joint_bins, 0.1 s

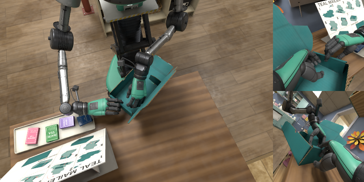R joints 18 32 -7 67 113 -83 -97, 463 -221 845, 14 65 -74, 16 73 67, 30, tips 15 29 124, 23 84 126, 3 65 126, -12 65 122, -27 67 109. L joints 25 4 -52 94 2 -58 55, 458 -152 855, 4 -41 -91, -98 16 -12, 30, tips 15 -25 125, 21 -69 126, 4 -69 126, -13 -70 122, -23 -72 109. Torso joints 305. Base. Camera 700 -198 1598, -35 12 -93, 32 95 1

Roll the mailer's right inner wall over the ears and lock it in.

128 128 128 128 128 128 128 41 128 128 128 128 128 128 128 128 128 128 128 128 128 128 128 128 122 128 125 120 118 142 80 128 128 128 128 128 128 128 128 128 128 128 128 127 128 128 128 128 128 128
